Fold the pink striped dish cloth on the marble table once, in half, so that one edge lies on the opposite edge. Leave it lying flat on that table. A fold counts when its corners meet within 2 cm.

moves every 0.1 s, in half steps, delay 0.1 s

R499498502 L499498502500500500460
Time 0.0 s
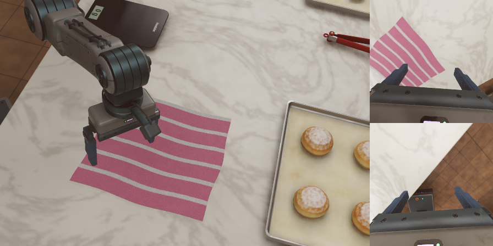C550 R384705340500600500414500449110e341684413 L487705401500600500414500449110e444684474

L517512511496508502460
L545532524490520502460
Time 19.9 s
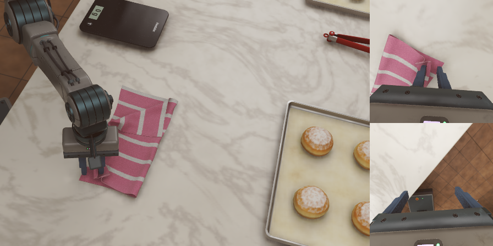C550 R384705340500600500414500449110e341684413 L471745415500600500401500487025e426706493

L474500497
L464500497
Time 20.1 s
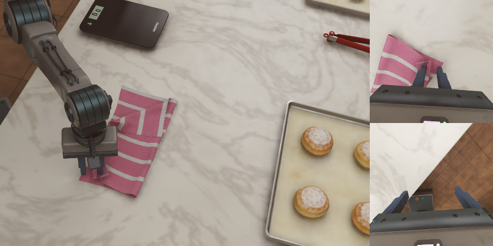C550 R384705340500600500414500449110e341684413 L469746414500600500401500487025e425706492

L461502494
L467508496
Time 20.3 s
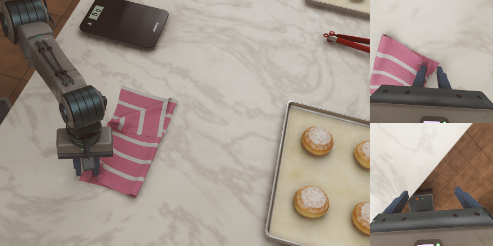C550 R384705340500600500414500449110e341684413 L466746414500600500401500487025e423707492

L474512497
hold
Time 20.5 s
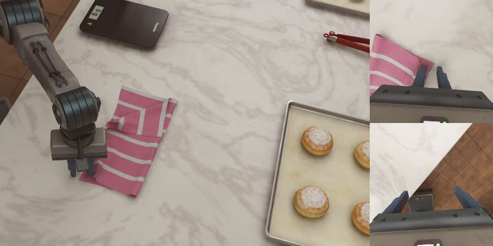C550 R384705340500600500414500449110e341684413 L464747413500600500401500487025e421707492

L494506501
hold
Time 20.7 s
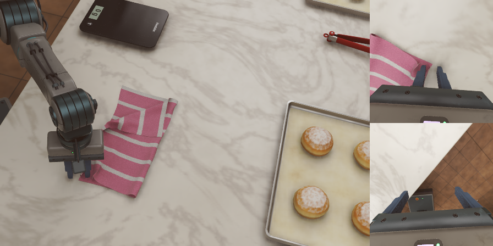C550 R384705340500600500414500449110e341684413 L463747413500600500401500487026e420707492

hold
hold
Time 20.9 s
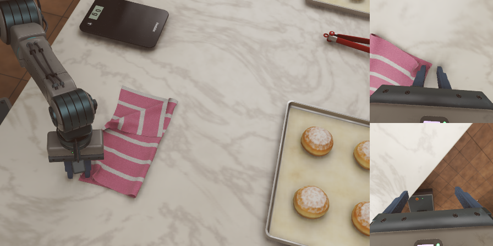C550 R384705340500600500414500449110e341684413 L463747413500600500401500487026e420707492

L499474502
L502450504499496502496
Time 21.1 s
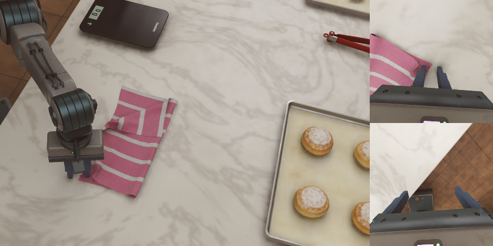C550 R384705340500600500414500449110e341684413 L463747413500600500401500487026e420707492

L519436518497480500500
L542438534496460499500
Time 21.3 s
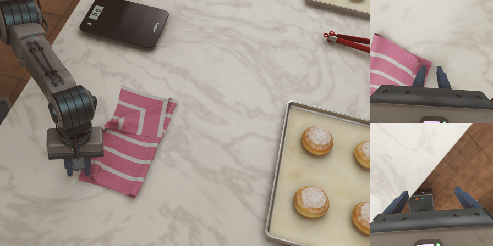C550 R384705340500600500414500449110e341684413 L464742413500600500401500484025e421707492

L561450549494446498500
L570462556494438498500
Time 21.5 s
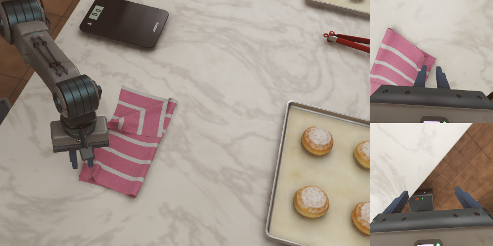C550 R384705340500600500414500449110e341684413 L468738417501600498404500471022e424707494

L576470559494436498500
L578476560493436499500
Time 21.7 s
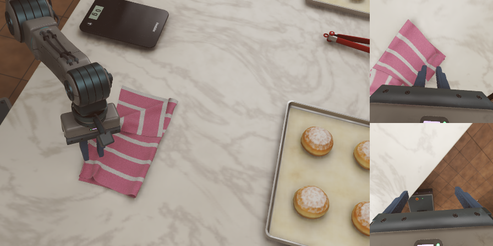C550 R384705340500600500414500449110e341684413 L472736420502600497409500459022e426708496

L578482560494436501500
L578486560496434502500
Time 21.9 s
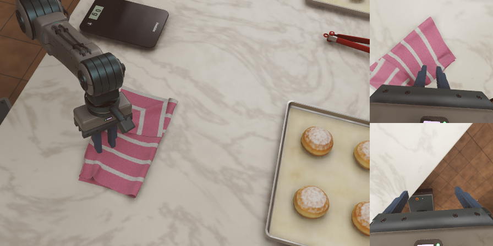C550 R384705340500600500414500449110e341684413 L480734426503600495420499440022e434709502

L576492561500434503500
L579496561502434504500
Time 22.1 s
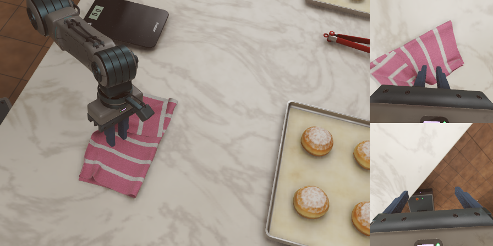C550 R384705340500600500414500449110e341684413 L486734431503600495432498427022e440708507

L578506560503436505500
L576514559506436505500
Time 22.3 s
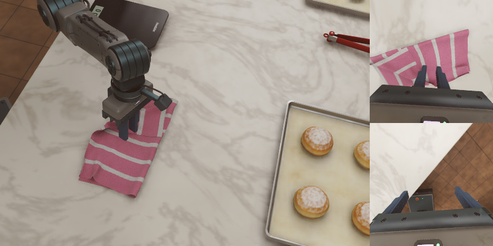C550 R384705340500600500414500449110e341684413 L492734436502600497446498416022e445708511

L565522553505434504500
L555528544505438504500
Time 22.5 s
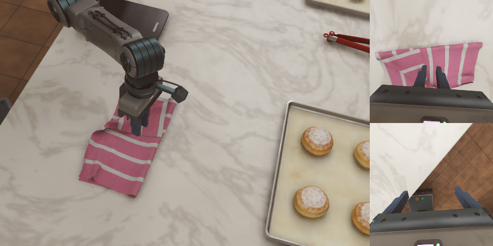C550 R384705340500600500414500449110e341684413 L496735439501600498458499409022e448707512

L535522530503454503500
L517512517502474501500
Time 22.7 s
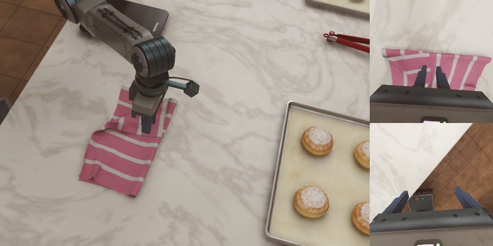C550 R384705340500600500414500449110e341684413 L501738443500600500477500403022e453706516

hold
hold
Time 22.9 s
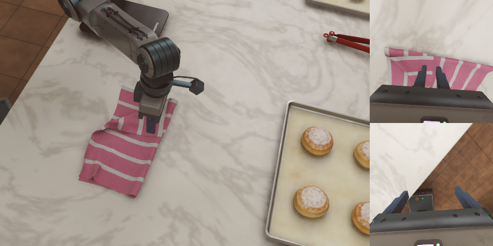C550 R384705340500600500414500449110e341684413 L502739444500600500481500402022e453706517

hold
hold
L500512503494500501500
